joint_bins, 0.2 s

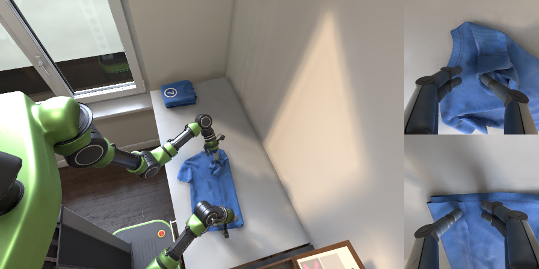R joints -33 4 103 -29 -70 -140, 512 -8 826, 10 -1 -99, -99 10 -10, 34, tips 0 -26 146, 12 25 147, -12 25 147. L joints 25 17 86 48 -106 93, 549 337 830, 3 -12 -99, 28 -95 12, 33, tips 0 26 145, 12 -25 147, -12 -25 147. Torso joints 609. Base. Camera 342 -212 1925, 15 54 -83, 97 -25 1

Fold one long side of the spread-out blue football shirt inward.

128 128 135 133 118 124 69 128 128 128 128 129 128 128 128 128 128 127 137 123 126 138 73 128 129 128 128 127 128 128 127 128 128 128 128 128
